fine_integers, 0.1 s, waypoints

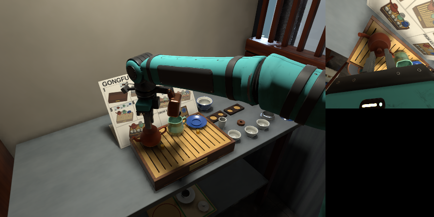R 646 219 951, 0 0 -100, 80 -60 0, 27. Camera 76 397 1425, 76 -32 -57, -42 -90 -6
64633,21868,95144,28052,14048,-4,2707

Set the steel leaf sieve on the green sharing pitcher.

64273,18727,97144,28061,14042,8,2707
